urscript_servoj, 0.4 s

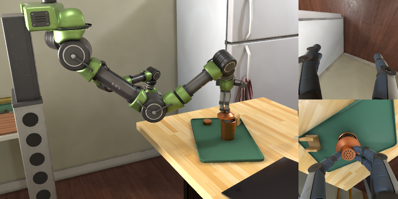R joints 17 44 83 -145 103 -46, 691 -342 1063, -1 -1 -100, -71 -71 2, 27, tips 0 -23 145, 12 21 147, -12 21 147. L joints 18 36 57 -13 -103 -16, 688 442 830, 45 16 -88, -89 4 -45, 126, tips 0 75 145, 12 -74 147, -12 -74 147. Torso joints 616. Base. Camera -115 -1489 1588, 34 88 -33, 93 -38 -4
servoj([0.2926, 0.7643, 1.4528, -2.5336, 1.7979, -0.8108]) # right
rq_move(200) # right
set_thumb([0.000, -0.023, 0.145]) # right
set_index([0.012, 0.021, 0.147]) # right
set_middle([-0.012, 0.021, 0.147]) # right
servoj([0.3109, 0.6309, 1.0002, -0.2203, -1.8004, -0.2845]) # left
rq_move(0) # left
set_thumb([0.000, 0.075, 0.145]) # left
set_index([0.012, -0.074, 0.147]) # left
set_middle([-0.012, -0.074, 0.147]) # left
set_torso([0.616])
set_base([0.000, 0.000, 0.0000])

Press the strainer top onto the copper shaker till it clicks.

servoj([0.3031, 0.7679, 1.3971, -2.5354, 1.7599, -0.8485]) # right
rq_move(230) # right
set_thumb([0.000, -0.013, 0.141]) # right
set_index([0.012, 0.014, 0.144]) # right
set_middle([-0.012, 0.012, 0.144]) # right
set_base([0.000, 0.000, -0.0002])
